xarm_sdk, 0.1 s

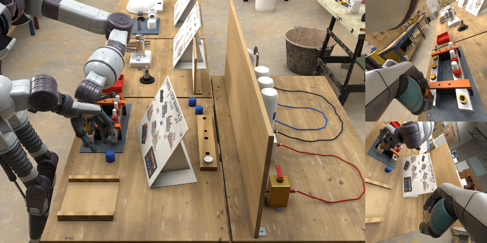R 490 -582 336, 37 -30 -88, 57 82 -3, 36, tips 21 30 153, 30 86 155, 5 87 155. L 365 -153 112, 0 0 -100, 48 -87 0, 27, tips 22 -34 153, 30 -81 155, 6 -81 155. Base. Camera 732 -1712 1185, 2 83 -56, 100 -2 1
right.set_servo_cartesian([489.8, -581.7, 335.9, -178.0, 28.5, 145.9])
right.set_gripper_position(259)
right.move_thumb(21.0, 29.6, 153.2)
right.move_index(30.1, 86.0, 154.6)
right.move_middle(5.5, 86.6, 154.6)
left.set_servo_cartesian([364.9, -152.6, 111.9, 180.0, 0.0, 29.0])
left.set_gripper_position(194)
left.move_thumb(22.0, -33.6, 153.2)
left.move_index(30.3, -81.4, 154.9)
left.move_middle(5.8, -80.9, 154.7)
base.move(0.0, 0.0, 0.0)

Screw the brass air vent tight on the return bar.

right.set_servo_cartesian([489.8, -581.6, 335.8, -178.0, 28.5, 145.9])
right.set_gripper_position(257)
right.move_thumb(21.0, 29.9, 152.8)
right.move_middle(5.5, 85.8, 154.6)
left.set_servo_cartesian([365.6, -151.0, 112.2, 180.0, 0.0, 45.7])
left.set_gripper_position(244)
left.move_thumb(22.0, -29.0, 153.2)
left.move_index(30.3, -86.3, 154.9)
left.move_middle(5.8, -85.9, 154.7)
base.move(0.0, 0.1, 0.0)
